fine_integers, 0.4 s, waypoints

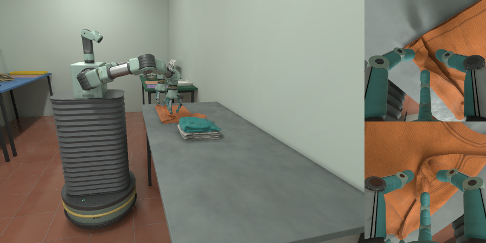R 556 -138 55, -1 0 -100, -100 -3 1, 42, tips 0 -29 147, 25 14 147, -25 14 147. L 504 154 52, -6 0 -100, 100 2 -6, 38, tips 0 27 147, 24 -14 147, -23 -13 147. Base. Camera 307 -1566 473, 21 92 -32, 98 -21 2
55607,-13794,5543,22459,-21862,-15,4220,0,-2930,14670,2523,1429,14652,-2519,1437,14664,50420,15383,5201,-21677,-22209,670,3847,0,2736,14656,2385,-1358,14677,-2334,-1337,14667,0,0,0

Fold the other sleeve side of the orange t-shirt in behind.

55163,-13765,6790,22982,-22438,1142,4231,0,-2905,14668,2504,1428,14644,-2496,1438,14656,50421,15198,6446,-22285,-22828,-709,3931,0,2672,14653,2433,-1427,14675,-2358,-1338,14663,-7,-17,0
